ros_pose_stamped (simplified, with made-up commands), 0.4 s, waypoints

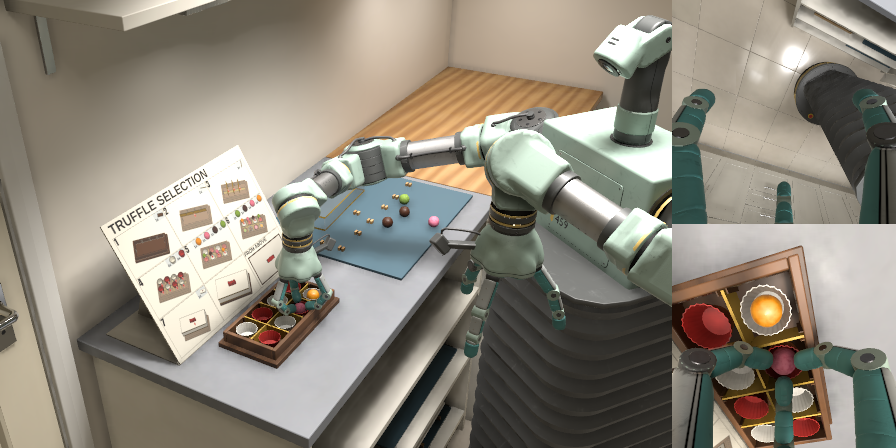R 530 -290 883, 0 0 -100, 13 99 0, 24, tips 0 -21 132, 17 10 132, -17 10 132. L 409 193 1158, 0 0 -100, 0 -100 0, 142, tips 0 82 147, 71 -41 147, -71 -41 147. Base. Camera 946 860 1786, -34 -79 -50, -92 40 0
right_pose: {position: {x: 0.5297, y: -0.2902, z: 0.8831}, orientation: {x: -0.064, y: -0.998, z: 0.000, w: 0.001}}
right_gripper: {position: 0.0241}
right_thumb: {thumb_x: 0.0000, thumb_y: -0.0206, thumb_z: 0.1323}
right_index: {index_x: 0.0169, index_y: 0.0097, index_z: 0.1319}
right_middle: {middle_x: -0.0174, middle_y: 0.0100, middle_z: 0.1319}
left_pose: {position: {x: 0.4092, y: 0.1929, z: 1.1583}, orientation: {x: 1.000, y: 0.000, z: -0.001, w: 0.000}}
left_gripper: {position: 0.1421}
left_thumb: {thumb_x: 0.0000, thumb_y: 0.0820, thumb_z: 0.1466}
left_index: {index_x: 0.0711, index_y: -0.0411, index_z: 0.1465}
left_middle: {middle_x: -0.0711, middle_y: -0.0410, middle_z: 0.1465}
base: {forward: 0.0000, left: 0.0000, turn_left: 0.000}

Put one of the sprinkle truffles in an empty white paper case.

right_pose: {position: {x: 0.5259, y: -0.2935, z: 0.9020}, orientation: {x: -0.064, y: -0.998, z: 0.000, w: 0.001}}
right_gripper: {position: 0.0310}
right_thumb: {thumb_x: 0.0000, thumb_y: -0.0240, thumb_z: 0.1324}
right_index: {index_x: 0.0221, index_y: 0.0129, index_z: 0.1331}
right_middle: {middle_x: -0.0216, middle_y: 0.0125, middle_z: 0.1329}
left_pose: {position: {x: 0.4088, y: 0.1926, z: 1.1585}, orientation: {x: 1.000, y: 0.000, z: 0.000, w: 0.000}}
base: {forward: 0.0001, left: 0.0001, turn_left: 0.000}
